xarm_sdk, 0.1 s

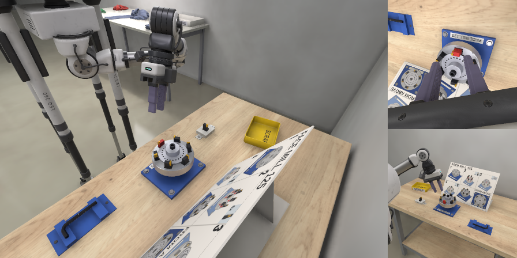R 659 27 1015, 15 -35 -92, -32 87 -38, 34. Base. Camera 1058 -245 1329, -52 57 -64, 72 69 2
arm.set_servo_cartesian([659.3, 26.5, 1015.3, -157.6, 1.2, -159.1])
arm.set_gripper_position(263)
base.move(0.0, 0.0, 0.0)

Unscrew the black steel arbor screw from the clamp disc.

arm.set_servo_cartesian([707.6, 10.7, 999.0, -170.9, 4.6, -183.9])
base.move(-0.1, 0.0, 0.0)
